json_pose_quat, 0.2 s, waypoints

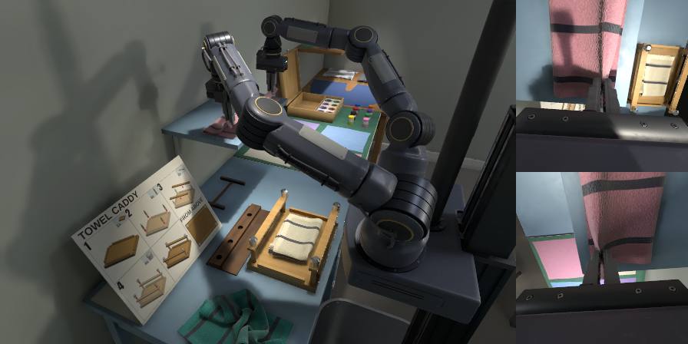R 577 -359 396, 0 0 -100, 100 0 0, 5. L 586 -35 396, 0 -17 -99, -100 1 0, 4. Base. Camera 125 781 794, 34 -77 -54, -91 -41 0
{"right": {"position": [0.577, -0.359, 0.396], "rotation": [0.001, -0.707, -0.707, 0.000], "gripper": 0.005}, "left": {"position": [0.586, -0.035, 0.396], "rotation": [0.061, 0.702, -0.707, 0.060], "gripper": 0.004}, "base": [0.000, 0.000, 0.000]}

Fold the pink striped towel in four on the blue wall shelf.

{"right": {"position": [0.588, -0.359, 0.419], "gripper": 0.007}, "left": {"position": [0.598, -0.035, 0.420], "rotation": [0.062, 0.702, -0.707, 0.062], "gripper": 0.001}, "base": [0.000, 0.001, 0.000]}
